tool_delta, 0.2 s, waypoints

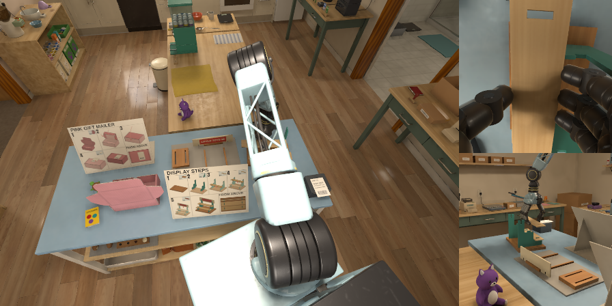R 193 1041 846, 1 100 1, 0 -1 100, 50, tips 0 -38 175, 30 36 178, 0 36 178, -30 36 178. Camera 1215, 0 80 59, 100 0 0

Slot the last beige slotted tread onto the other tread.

R480530526500500501485t500522494i500487497m500487497r500487497
